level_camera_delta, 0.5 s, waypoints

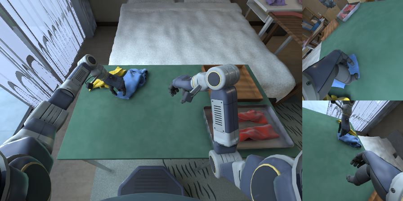R 118 488 345, 0 100 -1, -64 1 77, 38, tips 14 21 124, 21 73 125, 4 73 125, -13 74 122, -28 76 109. L -183 635 470, 0 100 0, -100 0 8, 17, tips 15 -24 124, 15 -69 126, 6 -43 74, -10 -40 66, -21 -39 60. Base. Head 0 57. Camera 1451, 0 83 56, 100 0 0

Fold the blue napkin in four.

R500500500500500500501t500501500i500500500m500501500r500500500l500500500 L501504499500500500501t500500500i499500500m500500500r500500500l500500500
